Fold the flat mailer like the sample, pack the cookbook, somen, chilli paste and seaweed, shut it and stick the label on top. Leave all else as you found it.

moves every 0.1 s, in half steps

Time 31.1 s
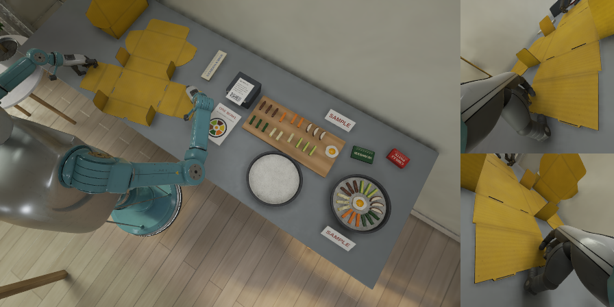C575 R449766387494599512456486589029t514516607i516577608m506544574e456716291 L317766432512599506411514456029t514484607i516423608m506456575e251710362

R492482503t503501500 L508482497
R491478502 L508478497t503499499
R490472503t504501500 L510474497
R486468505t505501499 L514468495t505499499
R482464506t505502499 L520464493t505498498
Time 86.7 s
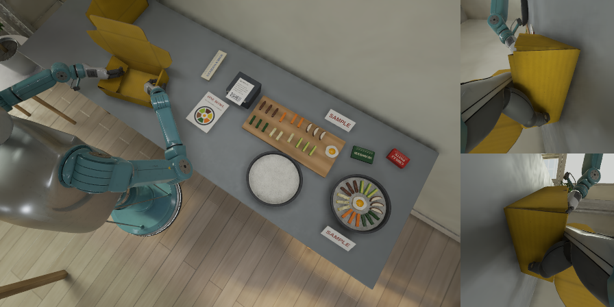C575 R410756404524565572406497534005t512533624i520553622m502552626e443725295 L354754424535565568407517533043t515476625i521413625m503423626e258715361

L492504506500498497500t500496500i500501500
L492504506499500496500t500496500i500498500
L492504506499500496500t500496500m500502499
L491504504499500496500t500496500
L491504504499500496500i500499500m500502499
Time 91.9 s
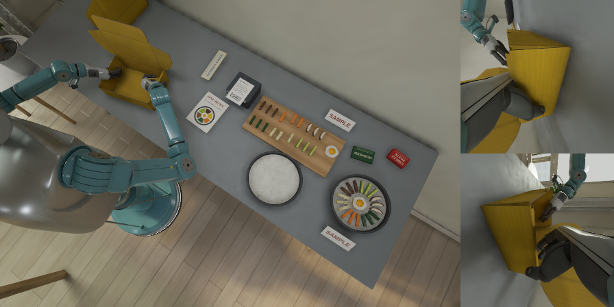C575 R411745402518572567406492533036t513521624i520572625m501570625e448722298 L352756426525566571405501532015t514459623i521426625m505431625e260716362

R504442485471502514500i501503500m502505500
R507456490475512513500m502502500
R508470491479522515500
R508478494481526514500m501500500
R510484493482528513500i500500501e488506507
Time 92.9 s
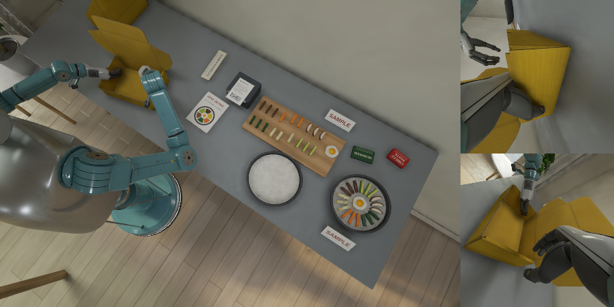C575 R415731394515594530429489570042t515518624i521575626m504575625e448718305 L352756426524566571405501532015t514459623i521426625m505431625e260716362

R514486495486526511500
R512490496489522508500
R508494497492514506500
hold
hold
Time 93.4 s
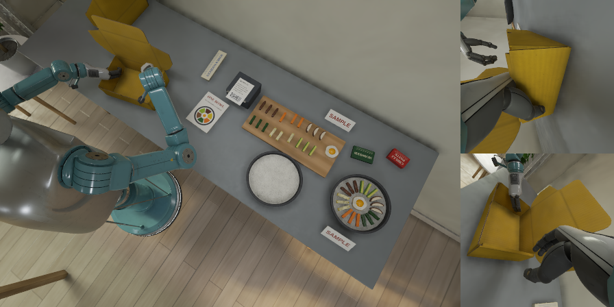C575 R417728392512597519442491581042t515518624i521575626m504575625e448718307 L352756426524566571405501532015t514459623i521426625m505431625e260716362

R501502504
hold
Lt502491497
L502528496t502492497i500499500m500502499
hold
L502530496t502493497i500498500
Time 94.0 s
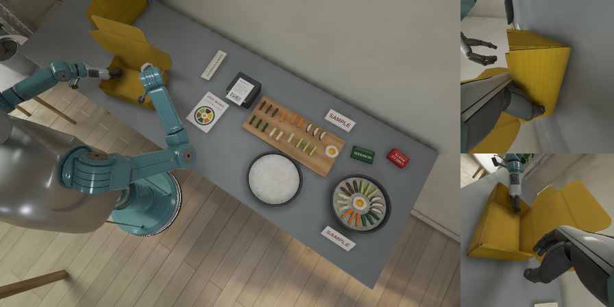C575 R417728393512597519442491581042t515518624i521575626m504575625e448718307 L353756426524566571405501532016t514459623i521426625m505431625e260716362

Lt502493498m500501500
hold
L502528496t502493498
hold
hold
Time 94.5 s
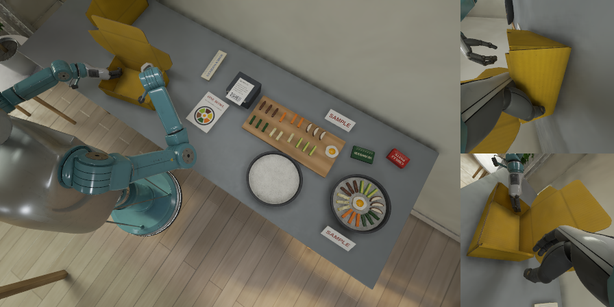C575 R417728393512597519442491581042t515518624i521575626m504575625e448718307 L353756425525567570405501532017t514460623i521424625m505431625e260716362

L502530496509502506500t503489496i500502500m500502499
L504530495511502512500i500503500
L504530495512502513500t503488496i500504500m500503499
L505528496514502512500t503488496
L502526496513502510500m500503500
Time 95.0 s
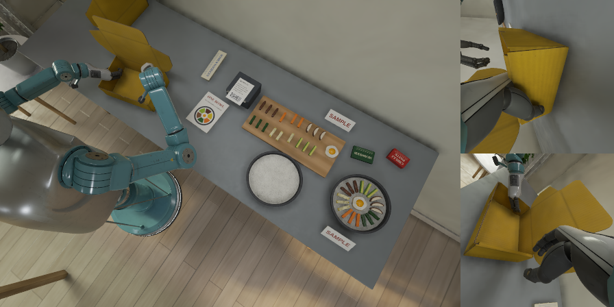C575 R417728393512597519442491581042t515518624i521575626m504575625e448718307 L353756425518566573406490533012t513458623i521428625m504433624e262717362

L502526496509502508500
hold
hold
L503524498507500500500
hold
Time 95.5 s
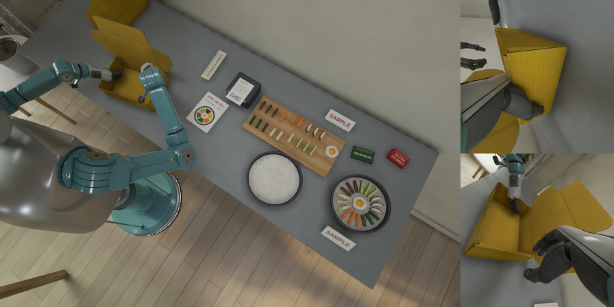C575 R417728393512597519442491581042t515518624i521575626m504575625e448718307 L353757425516565574406487532011t513457623i521428625m504434624e263718362

hold
L500524497t504488496i500502499m500503499
L500520497t504482493i500506499m500505499
L500516497503502498500t505480492i500507499
L500514497t505480492i500506499m500506498
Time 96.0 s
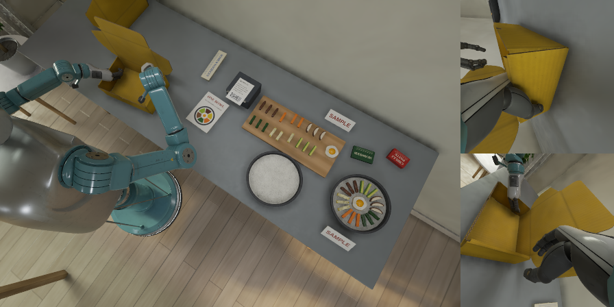C575 R418728393512597519442491581042t515518624i521575626m504575625e448718307 L353757425517566574406487533006t513454622i521433624m504434625e263718362

L499512498505502496500m500508498
L499516498t505481492i500505499
L499522498506502501500t505481492m500509498
L500526497
L499528498m500508497
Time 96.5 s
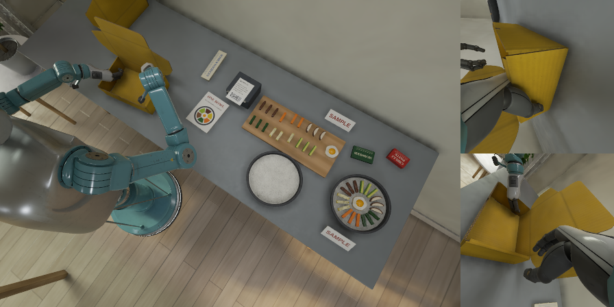C575 R418728393512597520442491581042t515518624i521575626m504575625e448718307 L353757425517565574406487532005t512454623i521434624m504435625e264718361

Lt505480491
L497528500
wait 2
Lt505484493i500502499m500506498
L497528500503502498500t505487495i500499500m500505499
Lt505489496i500498500m500504499
Lt504491497i500498500
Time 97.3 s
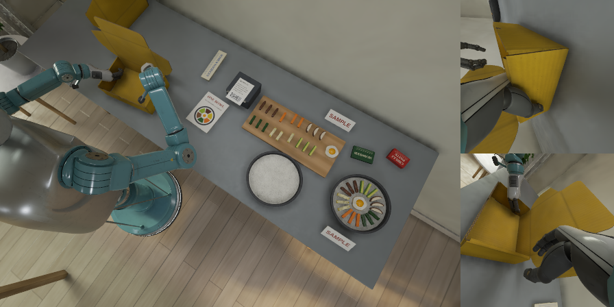C575 R417728393512597519442491581042t515518624i521575626m504575625e448718307 L353757425517565574406488532006t512454623i521433624m504434625e263718362

Lt504492497i500498500
Li500498500m501503499
Lt504493498i500498501
hold
hold
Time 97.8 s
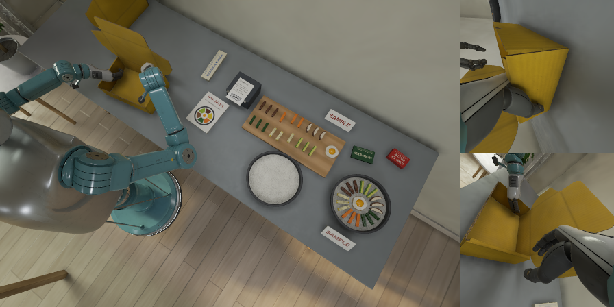C575 R418728393512597519442491581042t515518624i521575626m504575625e448718307 L354757425517566574406488533008t513455624i521429625m504435625e264718362

Lt503493498i500499500m500502500
hold
hold
hold
hold
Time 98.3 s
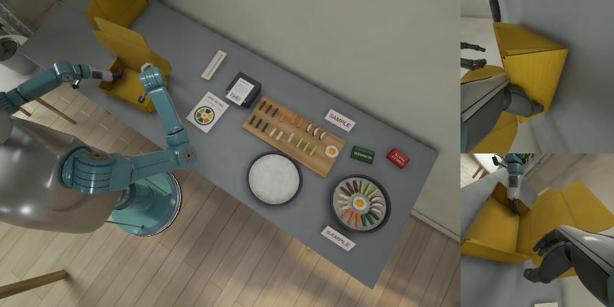C575 R418728393512597519442491581042t515518624i521575626m504575625e448718307 L353757425517566573406488533009t513455624i521428625m504435625e264718362

hold
hold
hold
hold
hold
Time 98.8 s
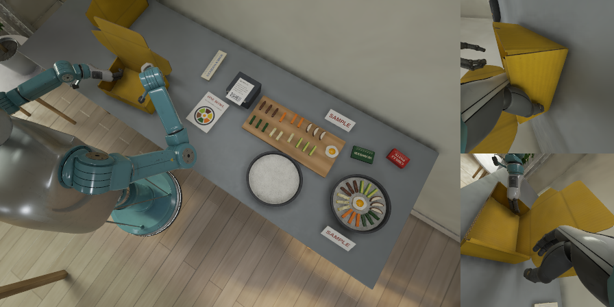C575 R418728393512597519442491581042t515518624i521575626m504575625e448718307 L353757425517566573406488533009t513456624i521428625m504435625e264718362

hold
hold
hold
hold
hold
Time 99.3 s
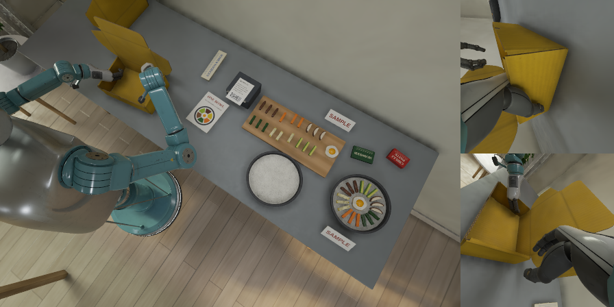C575 R418728393512597519442491581042t515518624i521575626m504575625e448718307 L353757425517566574406488533009t513456624i521428625m504435625e264718362

hold
hold
hold
hold
hold
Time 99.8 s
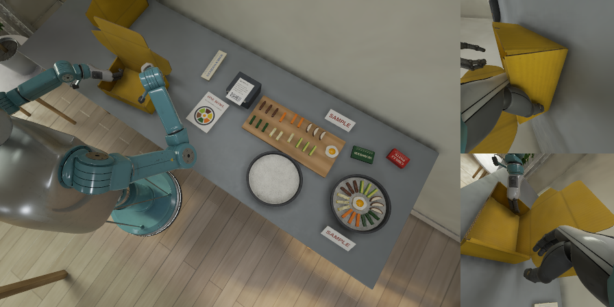C575 R418728393512597519442491581042t515518624i521575626m504575625e448718307 L353757425517566574406488533009t513456624i521428625m504435625e264718362

hold
hold
hold
hold
Lt503493498
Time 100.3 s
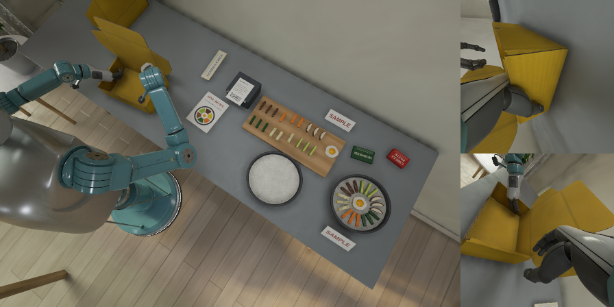C575 R418728393512597519442491581042t515518624i521575626m504575625e448718307 L353757425517566574406488533009t513456624i521428625m504435625e264718362

hold
Lt503491497i500501500m500503499
L497518500505502496500t504485494i500505499m500505499
L497512500504502495500t504482492i500507498m500506498
L497516500t504482492i500507498m500507498
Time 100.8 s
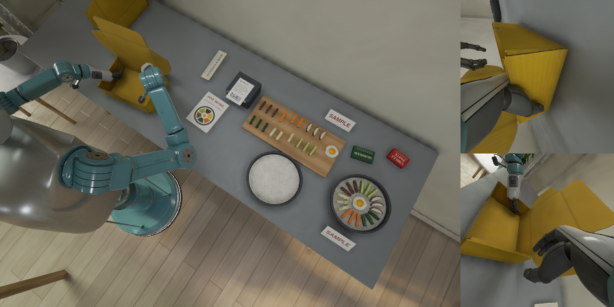C575 R418728393512597519442491581042t515518624i521575626m504575625e448718307 L353757425518566573406489533006t513454624i521433624m504435625e263718362

L499522498
L499524498i500503500
L499526498t504482493
hold
L499524498505502496500
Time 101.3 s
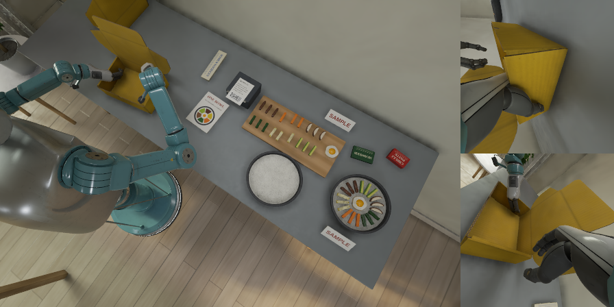C575 R417728393512597520442491581042t515518624i521575626m504575625e448718307 L353758425518566573406489533005t513455624i521434624m504435625e263718362

L497514500504502492500
L496504501502502486500
L497500500500502483500
L497496500501502482500
L499496498502500486500
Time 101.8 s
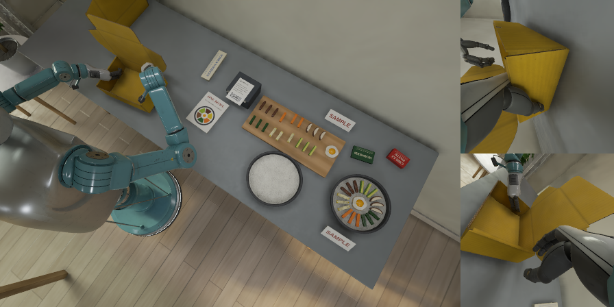C575 R418728393512597519442491581042t515518624i521575626m504575625e448718307 L353757425524566571406499533005t514454624i521433624m504434625e260716361

L500498500
hold
hold
R502500499498502501500
R511502492498510504500 L506502495503498500500
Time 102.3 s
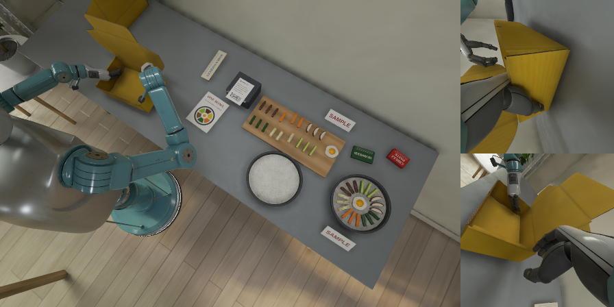C575 R418728393512597519442491581042t515518624i521575626m504575625e448718307 L353756425526565571406501533005t514454624i521433624m504434625e259716361

R523502481496520508500 L510502490502496503500
R533504473494528509500 L514504485504494505500
R537502470493532510500 L512504483502492506500
R539504469494534512500 L514504482502492506500t504483493m500510497
R541504467494534512500 L515502484505490506500
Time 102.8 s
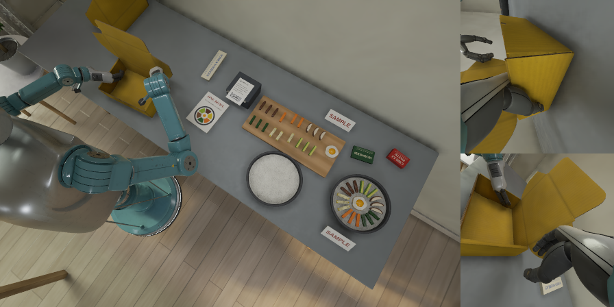C575 R426729386507599512465491593042t515518624i521575626m504575625e449720300 L355757422518566573404496528005t513454624i521434624m504433626e264721357

R541504467494536512500 L516502485505490506500
R539504469493534510500 L515502486502490506500
R533504473493528510500 L512502489502492506500
R526502481495522506500 L508502491504494505500
R514502489498512504500
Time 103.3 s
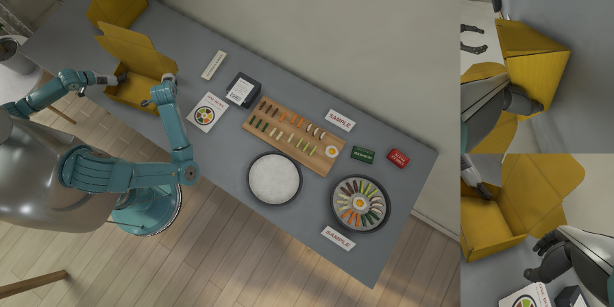C575 R435729378500600506492494600042t515518624i521575626m504575625e450721292 L358757418509566575403490521005t513454624i521434624m504434626e270725354

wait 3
Lt501492497i500502500m500505499
Lt500499500i500500501m500501500
Lt500501500i500499500m500499500
Lt500501500i500498500m500498500
L500502500t500501500i500497500m500498500
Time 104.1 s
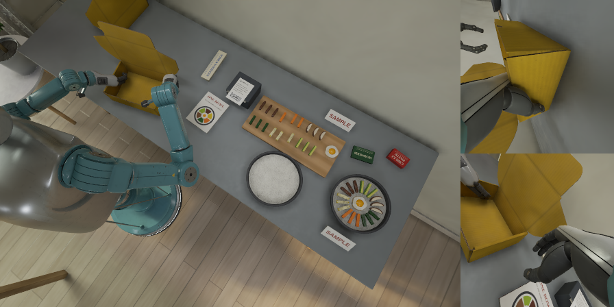C575 R435730378500600505494495600042t515518624i521575626m504575625e450721292 L358757418509566575403490521009t513456624i521432625m504432626e270726353

Lt500502500i500497500m500497500
Lt501515499i500491500m500492499
Lt502528499i500485501m500488500
Lt502528499i500488501m500491500
Lt501514500i500495500m500497500
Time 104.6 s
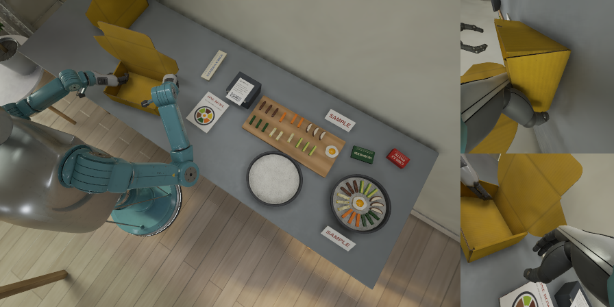C575 R435730378500600505494495600042t515518624i521575626m504575625e450721292 L359757418509566575403490520046t515479624i521417626m504420626e270726353

Lt500503501i500501500m500502500
Lt500498501i500503500m500504500
Lt500498500i500503500m500504500
Li500504500
Li500504500
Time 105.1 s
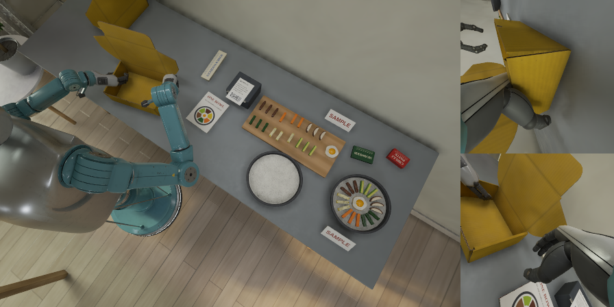C575 R435730378500600505494495600042t515518624i521575626m504575625e450721292 L359757418509566575403490520045t515482624i521420626m504424626e270726353

Li500504500
L500500500
L500494500
L500486500
L502476499
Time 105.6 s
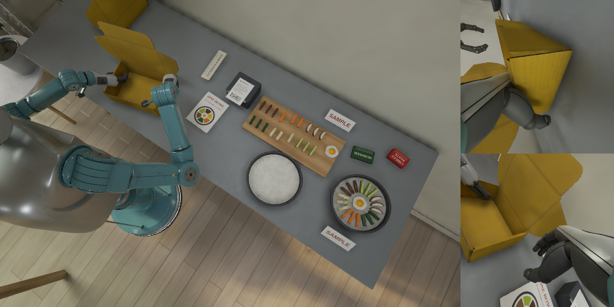C575 R435730378500600505494495600042t515518624i521575626m504575625e450721292 L359756418509565575403489520043t515482624i521424626m504425626e270726353

L499466496496502498500i500501500
L496454491484506495500
L492444486474512492500
L490436483468514491500i500502500
L487438482466510491500i500501500
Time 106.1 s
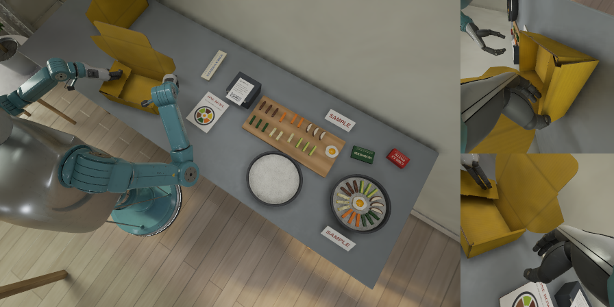C575 R435730378500600505494495600042t515518624i521575626m504575625e450721292 L358744415517576563404498528042t515482624i521425626m504425626e266720361

L485448486468498491500
L484462492474486495500
L486472495475476496500
L487478500476470498500
L486482501477468499500
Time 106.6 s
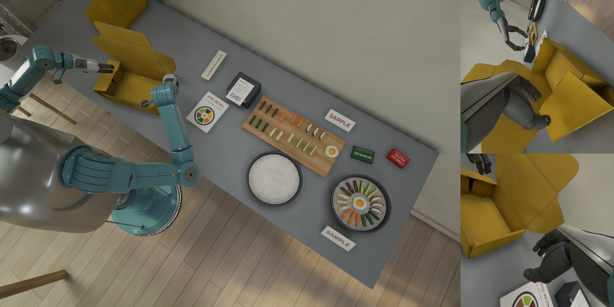C575 R435730378500600505494495600042t515518624i521575626m504575625e450721292 L354734412515588545401509514042t515482624i521425626m504425626e265717364

L484482502477468499500
L483484500477468499500
L481484501477468499500
L480486503477468499500
L475488503479466498500
